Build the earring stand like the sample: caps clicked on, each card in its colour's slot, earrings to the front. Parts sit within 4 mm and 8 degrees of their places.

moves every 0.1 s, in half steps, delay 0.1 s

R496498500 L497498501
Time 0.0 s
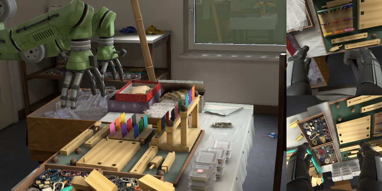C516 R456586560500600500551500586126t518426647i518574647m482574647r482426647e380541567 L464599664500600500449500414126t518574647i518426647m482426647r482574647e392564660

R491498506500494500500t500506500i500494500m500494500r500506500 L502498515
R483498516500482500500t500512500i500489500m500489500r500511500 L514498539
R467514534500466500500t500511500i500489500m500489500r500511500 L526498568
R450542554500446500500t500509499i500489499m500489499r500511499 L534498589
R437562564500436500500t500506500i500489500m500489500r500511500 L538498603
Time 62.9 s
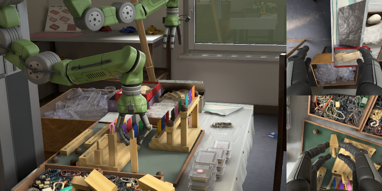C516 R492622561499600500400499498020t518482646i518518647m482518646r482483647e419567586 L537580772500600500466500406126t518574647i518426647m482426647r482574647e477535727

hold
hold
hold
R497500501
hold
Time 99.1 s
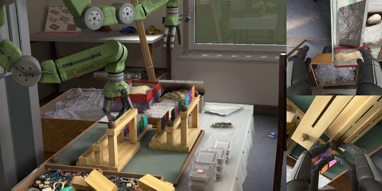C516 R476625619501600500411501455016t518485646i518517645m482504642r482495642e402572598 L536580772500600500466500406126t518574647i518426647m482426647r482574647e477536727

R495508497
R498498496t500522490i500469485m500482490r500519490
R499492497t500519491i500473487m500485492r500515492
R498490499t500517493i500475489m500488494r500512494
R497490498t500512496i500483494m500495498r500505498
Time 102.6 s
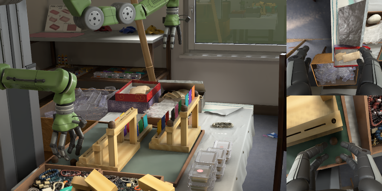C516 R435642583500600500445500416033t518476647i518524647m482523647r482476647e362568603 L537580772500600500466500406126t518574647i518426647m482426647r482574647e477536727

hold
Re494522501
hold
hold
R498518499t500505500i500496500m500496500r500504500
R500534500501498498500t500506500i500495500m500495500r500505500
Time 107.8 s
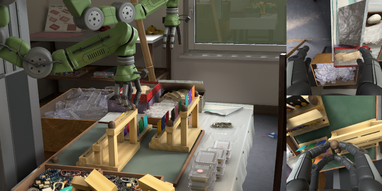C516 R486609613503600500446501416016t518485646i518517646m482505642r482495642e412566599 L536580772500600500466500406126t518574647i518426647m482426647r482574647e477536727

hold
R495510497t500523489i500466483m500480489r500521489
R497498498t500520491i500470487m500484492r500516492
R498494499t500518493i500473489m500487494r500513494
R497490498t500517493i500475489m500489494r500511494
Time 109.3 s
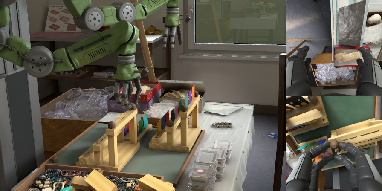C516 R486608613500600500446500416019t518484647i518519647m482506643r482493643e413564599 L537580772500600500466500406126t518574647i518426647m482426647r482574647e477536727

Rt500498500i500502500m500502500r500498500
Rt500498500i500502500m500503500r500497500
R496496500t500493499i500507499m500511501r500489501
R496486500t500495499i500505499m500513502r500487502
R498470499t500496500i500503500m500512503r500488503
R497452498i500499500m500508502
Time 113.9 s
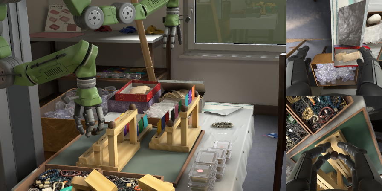C516 R458617570500600500444500583015t518484647i518516646m482518647r482482647e388573596 L537580772500600500466500406126t518574647i518426647m482426647r482574647e477536727

R509514475500526500500m500493497
R501518491498510499500m500492497r500508497
hold
R498500499
Rm500492497r500509497
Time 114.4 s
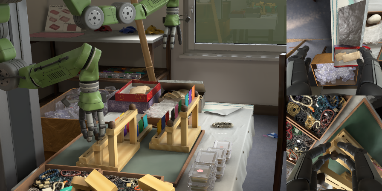C516 R459619567500600500455500590015t518484647i518516646m482517647r482482647e390574596 L537580772500600500466500406126t518574647i518426647m482426647r482574647e477536727

hold
R495502497
R490504496m500491497
R490504496r500510497
R494502499
R498502499
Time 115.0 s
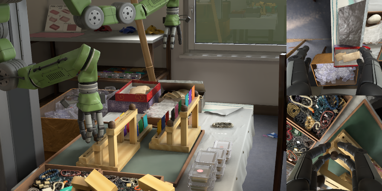C516 R458620566500600500455500589015t518484647i518516646m482517647r482482647e389575596 L537580772500600500466500406126t518574647i518426647m482426647r482574647e477536727

R498504499m500490496r500511496
R498508499
R498510499
R498510499
Rm500489497r500511496
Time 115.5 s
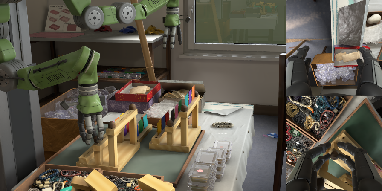C516 R458622566500600500455500589015t518484647i518516646m482517647r482483647e389575596 L537580772500600500466500406126t518574647i518426647m482426647r482574647e477536727

Rr500512496
hold
Rm500488496
Rt500505500i500496500m500496499r500503499
Rm500498499r500501499
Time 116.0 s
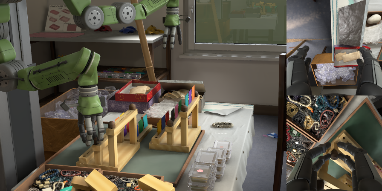C516 R458623566500600500455500589015t518484647i518516646m482518647r482483647e388575596 L537580772500600500466500406126t518574647i518426647m482426647r482574647e477536727

Rt500505500i500495500m500499500r500501500
Rt500505500i500495500r500501500
Rt500505500i500495500
Rt500505500i500495500
Rt500504500i500495500m500498499
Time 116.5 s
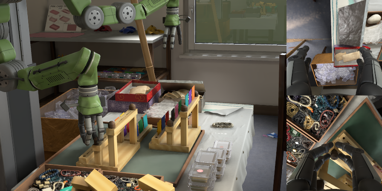C516 R458623566500600500455500589000t518493647i518509647m482518647r482481647e388575596 L537580772500600500466500406126t518574647i518426647m482426647r482574647e477536727

Rt500502499i500497499m500494498r500506498
Rt500509494i500486492m500482493r500517493
Rt500504497i500494496m500491497r500509497
R497502501t500502499i500497498m500494498r500506498
R496508500
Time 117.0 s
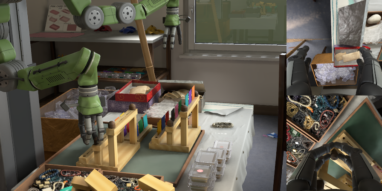C516 R458623566500600500455500589000t518495646i518507646m482517647r482482647e388575596 L537580772500600500466500406126t518574647i518426647m482426647r482574647e477536727

R496516500i500497499
R493524500t500502499
R493520500i500497499
R493520500
hold
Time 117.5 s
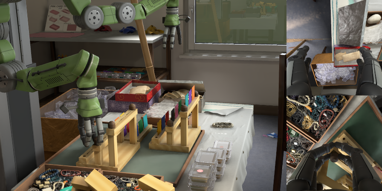C516 R458625566502600500455501589000t518494646i518507646m482517646r482482646e387576597 L536580772500600500466500406126t518574647i518426647m482426647r482574647e477536727

hold
R498508499
R499498497
R499492497
R498490499
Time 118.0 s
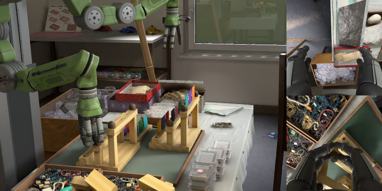C516 R458624566501600500455500589000t518494646i518507646m482517646r482483646e388576596 L537580772500600500466500406126t518574647i518426647m482426647r482574647e477536727

R498492499
R497496501
hold
hold
hold
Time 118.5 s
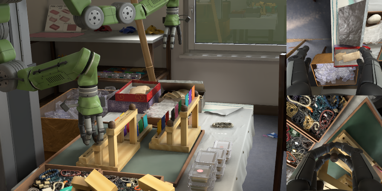C516 R458623566500600500455500589000t518494646i518507646m482517646r482483646e388576596 L537580772500600500466500406126t518574647i518426647m482426647r482574647e477536727

R498492499
R498484499
R498488499
hold
hold
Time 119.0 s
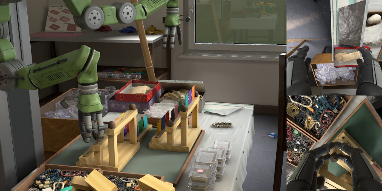C516 R458621566500600500455500589000t518494646i518507646m482517646r482483646e389575596 L537580772500600500466500406126t518574647i518426647m482426647r482574647e477536727

hold
hold
R497498498
hold
hold
R498500499
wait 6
R497504498
R496508495
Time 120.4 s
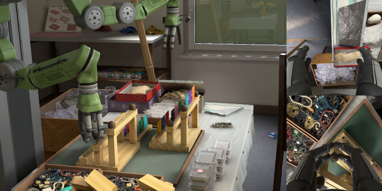C516 R458621566500600500455500589000t518494646i518507646m482517646r482483646e389575596 L537580772500600500466500406126t518574647i518426647m482426647r482574647e477536727

R496508495
R497508498
R498510499
R498512499
hold
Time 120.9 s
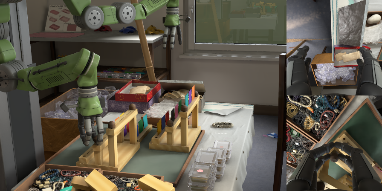C516 R458624566500600500455500589000t518494646i518507646m482517646r482483646e388576596 L537580772500600500466500406126t518574647i518426647m482426647r482574647e477536727

R498502499
R497502498
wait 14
Rt500500499i500498499m500495499r500505499
Rt500493500i500505500m500499499r500501499
Rt500487501i500512501m500503500r500497500
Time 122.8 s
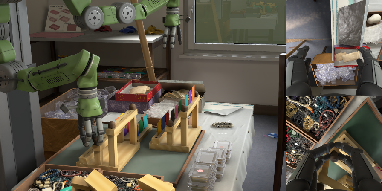C516 R458624566500600500455500589000t518492646i518508646m482517646r482483646e388576596 L537580772500600500466500406126t518574647i518426647m482426647r482574647e477536727

Rt500486501i500514501m500504500r500496500
Rm500504501r500496501
Rm500504501r500496501
Rm500504501r500496501
Rm500504501
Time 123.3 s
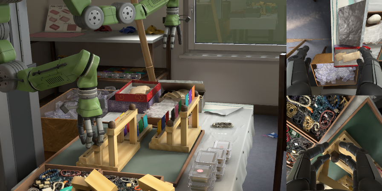C516 R458624566500600500455500589026t518479647i518521647m482520646r482480646e388576596 L537580772500600500466500406126t518574647i518426647m482426647r482574647e477536727

R500492500r500499500
R503478502m500504501
R503476502m500501500r500501500
Rm500499500
hold
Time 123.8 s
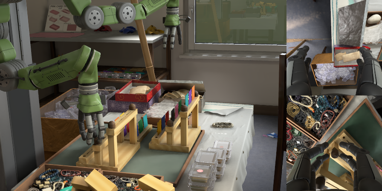C516 R458621566500600500455500589027t518479647i518521647m482524647r482478647e389575596 L537580772500600500466500406126t518574647i518426647m482426647r482574647e477536727

Rm500498500
Rt500501500i500499500r500501500
Rt500505500i500495500m500494500r500506500
hold
Rt500505500i500495500m500494500r500506500
Rt500505500i500494500m500494500r500506500
Rt500505500i500495500m500494500r500506500
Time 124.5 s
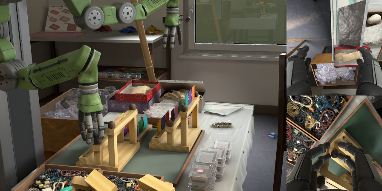C516 R458621566500600500455500589016t518484647i518517647m482517647r482484647e389575596 L537580772500600500466500406126t518574647i518426647m482426647r482574647e477536727

Rt500505500i500494500m500499500r500506500
R498500499t500505500i500494500m500499499r500501499
Rt500505500i500494500r500500499
Rt500505500i500494500
Rt500501500i500498499m500497499r500503499
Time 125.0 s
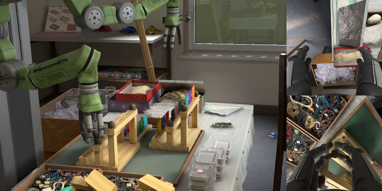C516 R458621566500600500455500589000t518492647i518508647m482516647r482486647e389575596 L537580772500600500466500406126t518574647i518426647m482426647r482574647e477536727

Rt500505497i500492496m500489496r500511496
hold
R497504501t500505498i500492497m500489497r500511497
R496512500t500502499i500496498m500494498r500506498
R493522500
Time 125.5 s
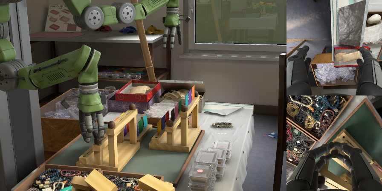C516 R459621566501600500455500589000t518493646i518506646m482514646r482488646e389575596 L537580772500600500466500406126t518574647i518426647m482426647r482574647e477536727

R492532502
R490534501
Ri500497499r500507499
R491530499
hold
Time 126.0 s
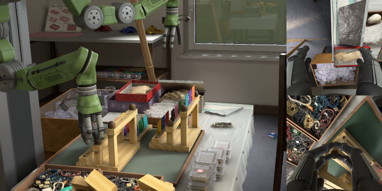C516 R458622566503600500455502589000t518493646i518506646m482514645r482486645e388576596 L536580773500600500466500406126t518574647i518426647m482426647r482574647e477536727

hold
R496508500t500501499i500498499m500495500r500506500
R498490499t500494500i500505500m500500501r500500501
R501490498t500486501i500514501m500507501r500493501
R499494497t500485501i500517501m500510501r500490501
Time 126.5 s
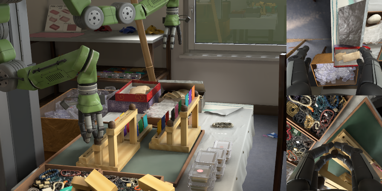C516 R459621566501600500455500589006t518488646i518510646m482515646r482486646e389575596 L537580772500600500466500406126t518574647i518426647m482426647r482574647e477536727

hold
Rt500495500r500494500
Rm500502500
R498500499
hold
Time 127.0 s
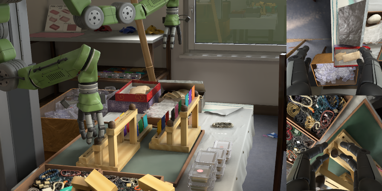C516 R458620566500600500455500589031t518477647i518523647m482523647r482477647e389575596 L536580772500600500466500406126t518574647i518426647m482426647r482574647e477536727

R498502499
R498508499
R498514499
R498512499
hold
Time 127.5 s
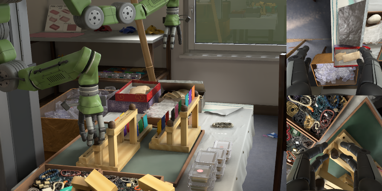C516 R459623566500600500455500589031t518477647i518524647m482524647r482476647e389576596 L537580772500600500466500406126t518574647i518426647m482426647r482574647e477536727

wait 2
Rt500505500i500494500m500495500r500505500
hold
Rt500505500i500494500m500495500r500505500
Rt500505500i500494500m500495500r500505500
Rt500505500m500495500r500505500
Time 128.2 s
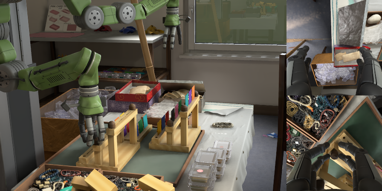C516 R459623566500600500455500589019t518483647i518517647m482519647r482481647e389576596 L537580772500600500466500406126t518574647i518426647m482426647r482574647e477536727

Rt500501499i500498499m500498499r500502499
Rt500503498i500494497m500493497r500507497
Rt500506497i500489495m500487495r500512495
R497498498t500509497i500486494m500483494r500516494
R497492498m500484494r500516494
R497492501
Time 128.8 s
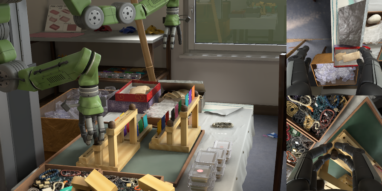C516 R458623566500600500455500589000t518491644i518505642m482517646r482483646e389575596 L537580772500600500466500406126t518574647i518426647m482426647r482574647e477536727

Rt500499500i500500501m500488496r500512496
R498498499t500494502i500508503m500496499r500504499
hold
Rt500498501i500504501m500494498r500506498
R498500499t500499500i500502500m500494498r500505498
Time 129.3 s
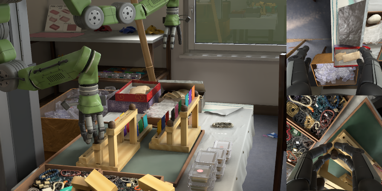C516 R458622566500600500455500589008t518486645i518510644m482518647r482482646e389575596 L537580772500600500466500406126t518574647i518426647m482426647r482574647e477536727

R498506499t500496500i500505501m500499499r500501499
Rt500491501i500511502m500504500r500496500
R497502498t500490501i500513502m500506500r500494500
Rt500493501m500506500r500494500
Rm500504500r500496500
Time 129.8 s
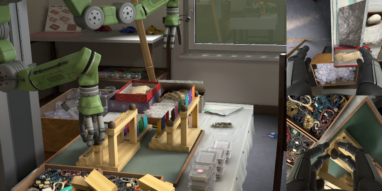C516 R458623566500600500455500589027t518478646i518521646m482522647r482478646e389576596 L537580772500600500466500406126t518574647i518426647m482426647r482574647e477536727

R498496499m500501500
R498490499
R498470503
R501442510500496500500
R507426528500492500500
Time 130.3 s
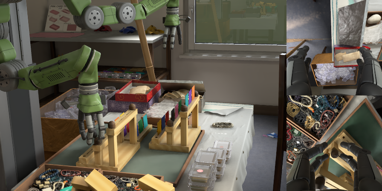C516 R459618567500600500455500589032t518476647i518524646m482524647r482476646e390573596 L537580772500600500466500406126t518574647i518426647m482426647r482574647e477536727

R516424554500484500500
R522440582502478501500
R530462601502472501500
R532482609502470501500
R533496614502468501500
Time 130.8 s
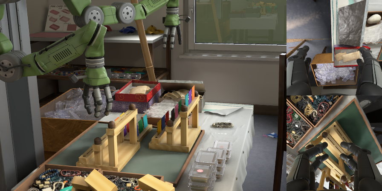C516 R465602587500600499439501579032t518476647i518524646m482524647r482476646e393566595 L537580772500600500466500406126t518574647i518426647m482426647r482574647e477536727

R533510614503468499500
R533520614503468499500
R534528613503468499500
R532534612503468499500
R530542608503470499500
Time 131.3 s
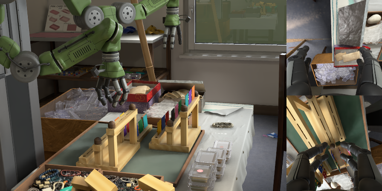C516 R474607618499600499418500557032t518476647i518524646m482524647r482476646e406570599 L537580772500600500466500406126t518574647i518426647m482426647r482574647e477536727

R531550606503472499500
R531558599501472498500
R526568591502474497500
R520572571504480498500
R511566542504488498500
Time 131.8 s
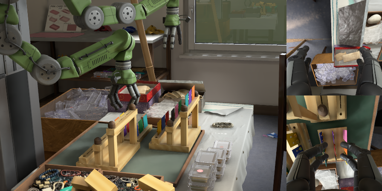C516 R482623645499600498406500534032t518476647i518524646m482524647r482476646e417574609 L537580772500600500466500406126t518574647i518426647m482426647r482574647e477536727

R506548518
R500522504
R498504499
hold
hold
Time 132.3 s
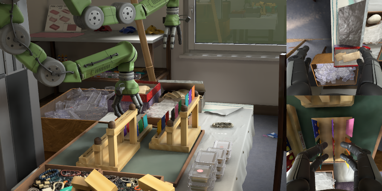C516 R484631649500600500405500531032t518476647i518524646m482524647r482476646e417576610 L537580772500600500466500406126t518574647i518426647m482426647r482574647e477536727

hold
Rt500503500i500498500m500497500r500502500
Rt500505500i500492500m500495500r500508500
Ri500495500m500495500r500510500
Rt500505500i500495500m500495500r500504500
Rt500505500i500495500m500495500r500504500
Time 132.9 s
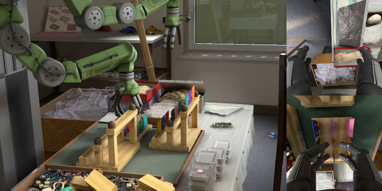C516 R484631649500600500405500531023t518480646i518519646m482520647r482481646e417576610 L537580772500600500466500406126t518574647i518426647m482426647r482574647e477536727

Rt500501500i500499500m500498500r500501500
Rt500504499i500493498m500493498r500508498
Rt500502500i500498500m500498500r500502500
Rt500504499i500495499m500495499r500504499
Rt500500501i500501501m500501501r500498501
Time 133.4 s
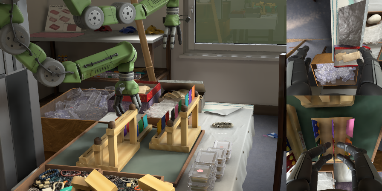C516 R484631649500600500405500531011t518486646i518513646m482513646r482487646e417576610 L537580772500600500466500406126t518574647i518426647m482426647r482574647e477536727

R498502499
R500512500
R502522501
R500516500
hold
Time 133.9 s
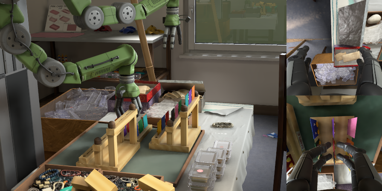C516 R484634649500600500405500531013t518485647i518514646m482514647r482486646e417576610 L537580772500600500466500406126t518574647i518426647m482426647r482574647e477536727

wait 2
R498500499t500506500i500495500m500495500r500505500
hold
R503500499t500506500m500495500
R507500497t500506500i500495500m500495500r500505500
Ri500495500m500495500r500505500
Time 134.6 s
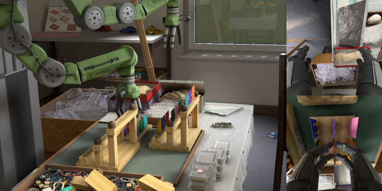C516 R485635649500600500405500531002t518492647i518510646m482510647r482490646e418576610 L537580772500600500466500406126t518574647i518426647m482426647r482574647e477536727

R499498497i500495500m500495500r500505500
R497488498t500504498i500496498m500495498r500504498
R497474498t500508495i500490494m500489494r500509495
R498446499t500513493i500484491m500484491r500515491
R498424496r500515492
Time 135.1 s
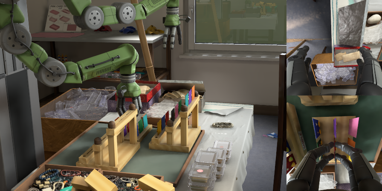C516 R485632648500600500405500531000t518494647i518508647m482507647r482493647e418576610 L537580772500600500466500406126t518574647i518426647m482426647r482574647e477536727

R487428483
R474446463503500499500t500511495
R457466433507500497500
R442482408508500495500
R433496395506500494500
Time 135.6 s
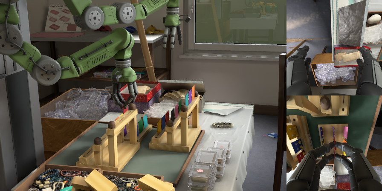C516 R479616638502600504405501531000t518495646i518507646m482506646r482494646e407575602 L537580772500600500466500406126t518574647i518426647m482426647r482574647e477536727

R431506394505500496500
R432518397505500496500
R438526406505500496500
R453532431504500498500
R471532459501500498500
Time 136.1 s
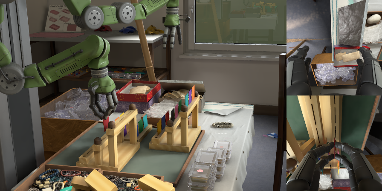C516 R463619614507599510405504531000t518495646i518507646m482506646r482494646e386577594 L537580772500600500466500406126t518574647i518426647m482426647r482574647e477536727

R485520482
hold
hold
R498500499
R498500499500498500500
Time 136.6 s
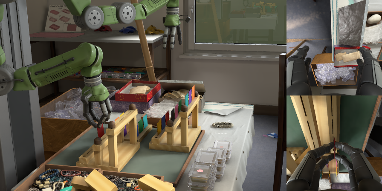C516 R460623608508599510405504531000t518495646i518507646m482506646r482494646e380578593 L537580772500600500466500406126t518574647i518426647m482426647r482574647e477536727

R501500498499496497500
R503500495499492497500
R502502497
hold
R498504499
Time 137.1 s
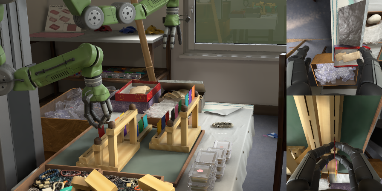C516 R461624608508599510404505527000t518495646i518507646m482506646r482494646e381578594 L537580772500600500466500406126t518574647i518426647m482426647r482574647e477536727

R498508496
R498508496497500501500
R498504496494500501500
R500506504486500503500
R501510510480502506500
